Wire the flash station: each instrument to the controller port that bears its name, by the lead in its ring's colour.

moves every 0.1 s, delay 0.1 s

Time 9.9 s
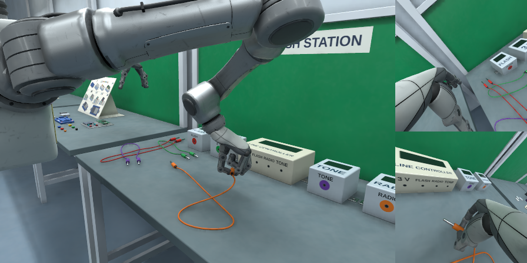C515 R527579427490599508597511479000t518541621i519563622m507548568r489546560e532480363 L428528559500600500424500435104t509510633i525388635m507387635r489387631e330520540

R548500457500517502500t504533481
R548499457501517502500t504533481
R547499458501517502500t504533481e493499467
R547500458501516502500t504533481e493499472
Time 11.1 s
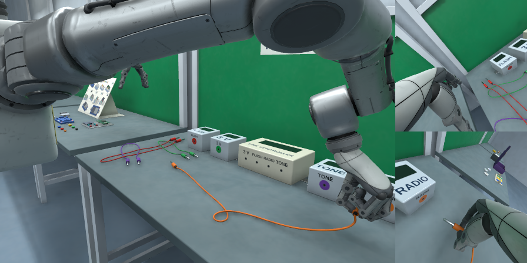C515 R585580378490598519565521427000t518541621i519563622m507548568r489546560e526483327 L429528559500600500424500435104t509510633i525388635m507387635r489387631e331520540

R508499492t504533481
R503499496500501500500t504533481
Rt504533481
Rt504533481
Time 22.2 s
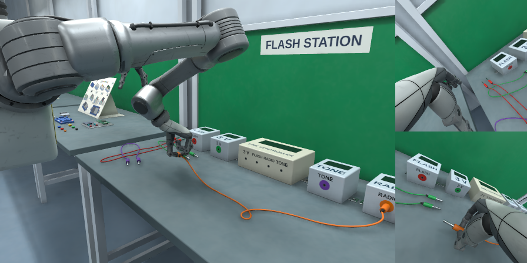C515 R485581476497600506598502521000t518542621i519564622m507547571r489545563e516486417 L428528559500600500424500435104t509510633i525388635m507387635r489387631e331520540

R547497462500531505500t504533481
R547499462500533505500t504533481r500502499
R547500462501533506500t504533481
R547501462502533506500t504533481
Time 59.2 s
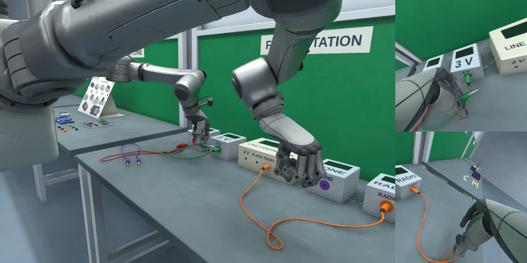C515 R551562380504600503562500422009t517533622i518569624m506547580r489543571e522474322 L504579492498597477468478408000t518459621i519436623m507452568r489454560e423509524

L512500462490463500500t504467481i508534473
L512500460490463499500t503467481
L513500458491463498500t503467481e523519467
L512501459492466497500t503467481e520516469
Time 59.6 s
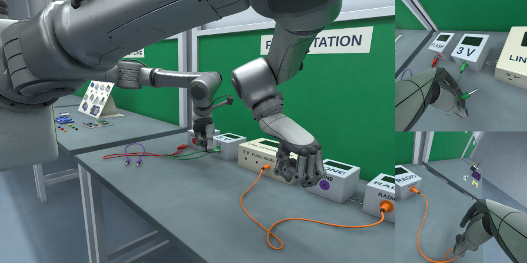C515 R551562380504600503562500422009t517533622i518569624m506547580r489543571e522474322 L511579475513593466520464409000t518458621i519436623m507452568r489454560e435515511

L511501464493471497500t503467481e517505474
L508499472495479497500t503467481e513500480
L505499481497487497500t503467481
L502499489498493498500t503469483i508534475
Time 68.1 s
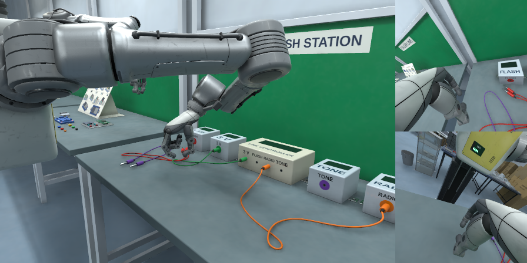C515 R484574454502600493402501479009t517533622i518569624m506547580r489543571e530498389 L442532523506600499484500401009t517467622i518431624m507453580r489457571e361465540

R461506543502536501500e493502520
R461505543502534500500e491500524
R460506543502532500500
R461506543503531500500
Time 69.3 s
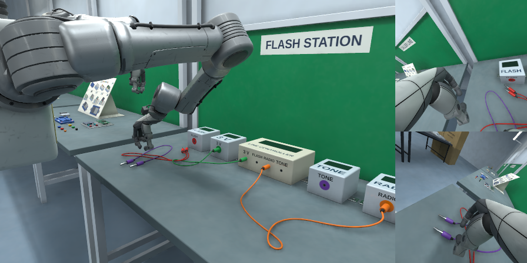C515 R449580491496600495427500568009t517533622i518569624m506547580r489543571e516490417 L442532524505600498484499401009t517467622i518431624m507453580r489457571e360465540

hold
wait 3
L500499498
R501499498 L501499497
hold
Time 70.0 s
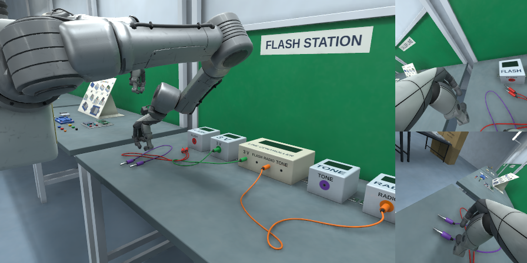C515 R449580491496600496427500568009t517533622i518569624m506547580r489543571e516490418 L442532524505600498484499401009t517467622i518431624m507453580r489457571e360465540

hold
hold
R498507496
R496515494500499500500
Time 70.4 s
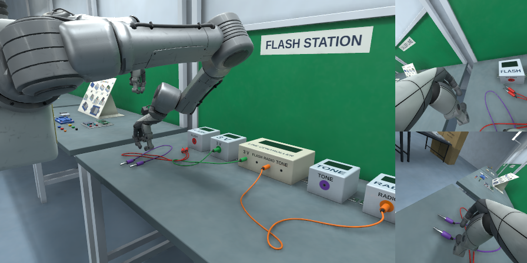C515 R449580491496600496427500568009t517533622i518569624m506547580r489543571e516490417 L442532523505600498484499401009t517467622i518431624m507453580r489457571e361465540

R496522494500498500500
R497524495501498500500
R498522496
R498518497
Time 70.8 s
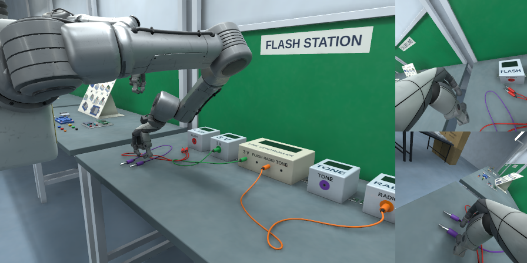C515 R448589490496600496426500567009t517533622i518569624m506547580r489543571e516496418 L442532523505600498484499401009t517467622i518431624m507453580r489457571e361465540

R499512498
R500507499
R500503499
R500502498
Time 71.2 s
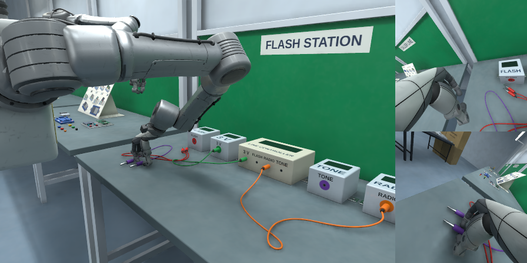C515 R448594489496600496425500567009t517533622i518569623m506547580r489543571e516500419 L442532523505600498484499401009t517467622i518431624m507453580r489457571e361465540

R500502498
Ri499501501
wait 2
Rt501503500i500498501
Rt501505500i500496501
hold
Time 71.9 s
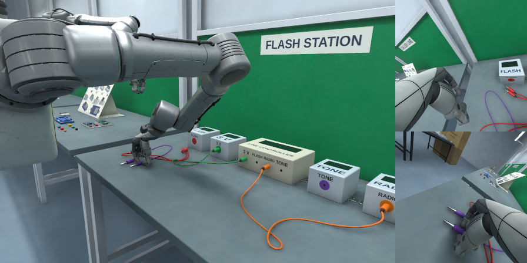C515 R448595489496600496425499567007t517534622i518568623m506547580r489543571e516500419 L442532523505600498484499401009t517467622i518431624m507453580r489457571e361465540

Rt500504500i500496501
Rt501504500i501496501
Rt500500501i500501500
Rt501514495i502487494m500501499r500500499
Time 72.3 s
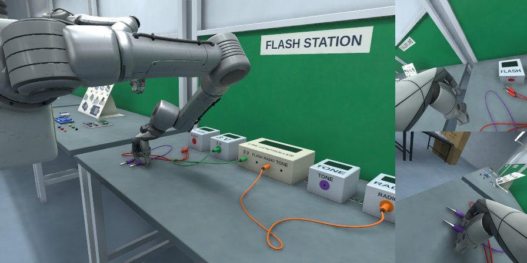C515 R448594489496600496426499567002t518538622i519565624m506546579r489543571e516500419 L442532523505600498484499401009t517467622i518431624m507453580r489457571e361465540

Rt503527486i505475484m500500497r500500497
Rt505536478i508467475m500500496
Rt505535479m500500497r500500497
R500497498t505535480m500500497r500500497
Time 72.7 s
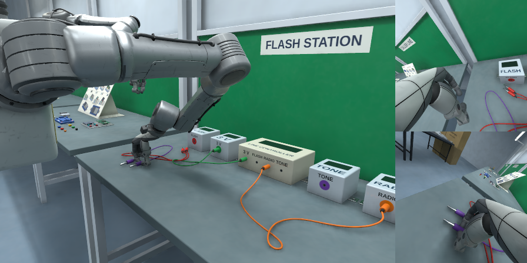C515 R448595489496600496425500567000t518541621i519563622m506547576r489543568e516501419 L442532523505600498484499401009t517467622i518431624m507453580r489457571e361465540

R500492498t504534481m500500497r500500497
R500483498500499499500t504534481i508467477m500500497r500501497
R501474498500497499500t504534480i508467476m500500497r500501497
R508468493499490499500t504533480m500500497r500501497
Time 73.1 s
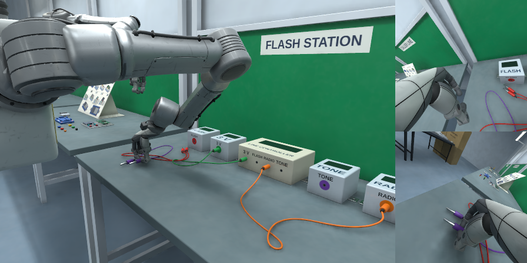C515 R448590489497600496425500566000t518542621i519564622m507547572r489544564e516498419 L442532523505600498484499401009t517467622i518431624m507453580r489457571e361465540

R521468485499479499500t504533481m500500497r500501497
R534475478499470499500t504533481m500501497
R541487473498464499500t504533481r500501499
R543496471498462498500t504533481m500501499r500502499
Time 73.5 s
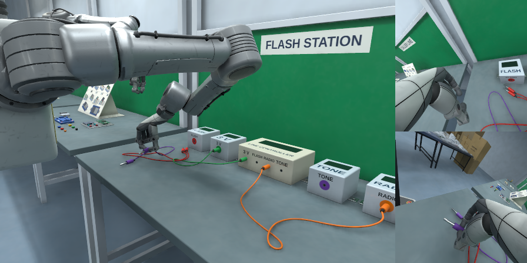C515 R458579483500600495408502538000t518542621i519564622m507547569r489545561e521497411 L442532523505600498484499401009t517467622i518431624m507453580r489457571e361465540

R542499471499461497500t504533481
R540500472499461497500t504533481
R538500474499461497500t504533480
R538500474500461497500t504533480
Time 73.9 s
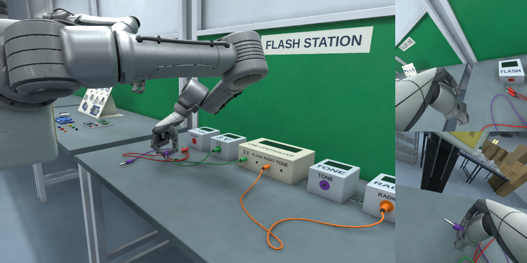C515 R476579471507600497402506484000t518542621i519564622m507548568r489547560e524500406 L442532523505600498484499401009t517467622i518431624m507453580r489457571e361465540

R538500474500460497500t504533481
R537500474501460496500t504533481
R537500474501461496500t504533481
R537500474501461497500t504533481
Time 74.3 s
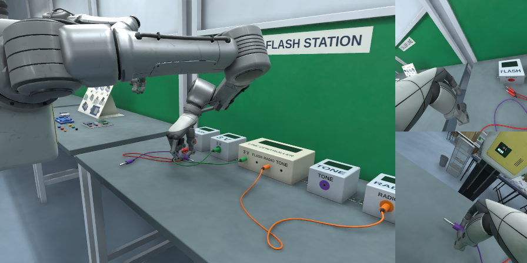C515 R491579462511599504426511433000t518542621i519564622m507548568r489547560e524497405 L442532523505600498484499401009t517467622i518431624m507453580r489457571e361465540

R537500473501461498500t504533481
R538500473501461498500t504533481
R539500473502461498500t504533480
R540500472502461499500t504533480
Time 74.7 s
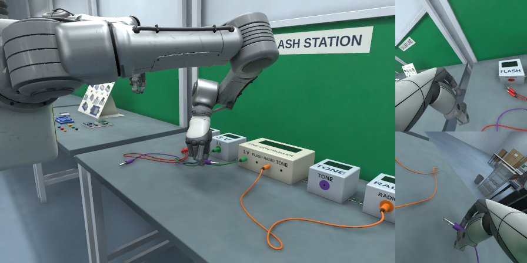C515 R507579452508599513473514405000t518542621i519564622m507548568r489547560e527492399 L442532523505600498484499401009t517467622i518431624m507453580r489457571e361465540

R541500471502460499500t504533481e508484470
R544500470502460499500t504533481e508483464
R547500468502461500500t504533481e507484459
R545500470502465500500t504533480
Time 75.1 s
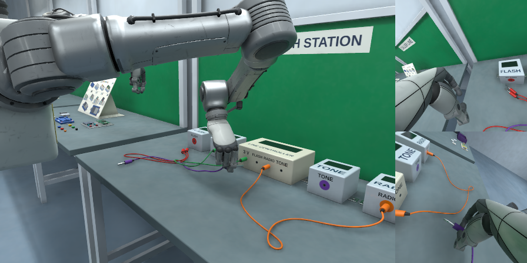C515 R524579441499598519528519406000t518542621i519564622m507548568r489547560e530485386 L442532523505600498484499401009t517467622i518431624m507453580r489457571e361465540

R538500474502471500500t504533480
R528500480501480500500t503533481
R519500486500488499500t503533481
R511499492500493499500t503533481
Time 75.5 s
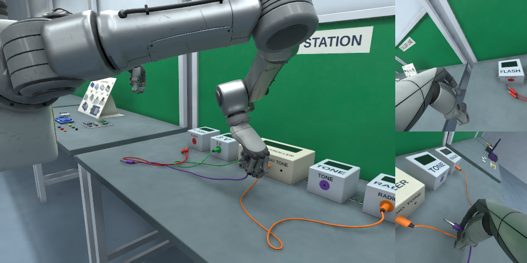C515 R539580431491598519560521423000t518542621i519564622m507548568r489547560e532481369 L442532523505600499484499401009t517467622i518431624m507453580r489457571e361465540

Rt503533480
R501499499t503533480
Rt503533480
Rt503533481
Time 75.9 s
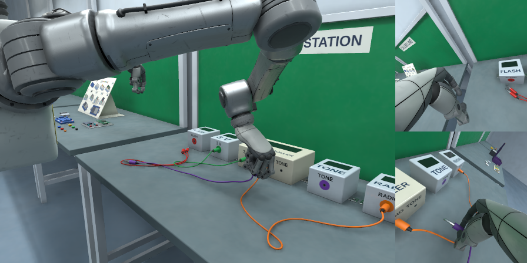C515 R541580430491598519563521425000t518542621i519564622m507548568r489547560e532481366 L442532523505600498484499401009t517467622i518431624m507453580r489457571e361465540

Rt503533481
Rt503533481
Rt503533480i508466475
Rt503533480
R498499500t503533480
Rt503533481
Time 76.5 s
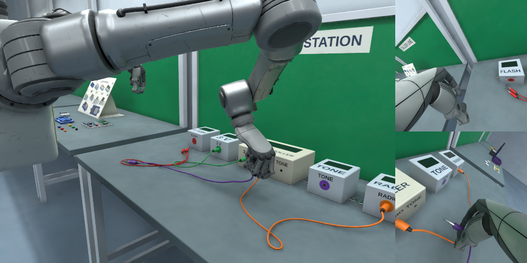C515 R541580430491598519563521425000t518542621i519564622m507548568r489547560e532481367 L442532523505600499484499401009t517467622i518431624m507453580r489457571e361465540

Rt503533481
Rt503533481
Rt503533480
R501500501t503533480
R507506506t503533480
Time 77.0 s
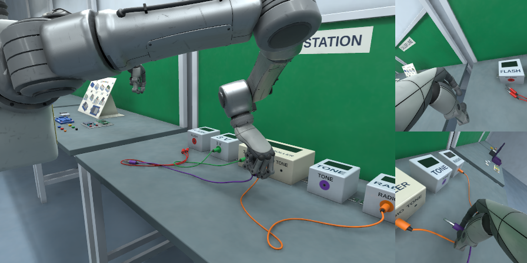C515 R541580430491598519563521425000t518542621i519564622m507548568r489547560e532481367 L442532523505600499484499401009t517467622i518431624m507453580r489457571e361465540

R515512513t503533481
R522514519t503533481
R526513521t503533481
R524509519t503533480
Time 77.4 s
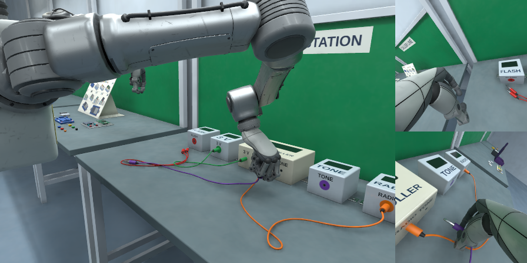C515 R548585437490598519563521425000t518542621i519564622m507548568r489547560e533485372 L442532523505600499484499401009t517467622i518431624m507453580r489457571e361465540

R519504515t503533481
R513501512t503533481
R510500509t503533481
R509499507t503533481
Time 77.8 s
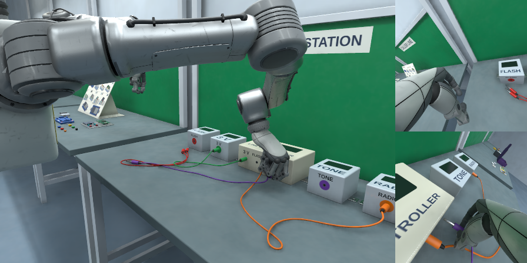C515 R555587443490598519563521425000t518542621i519564622m507548568r489547560e532489378 L442532523505600499484499401009t517467622i518431624m507453580r489457571e361465540

R509499506t503533481
R508500507t503533481
R508500507t503533481
R510499508t503533481
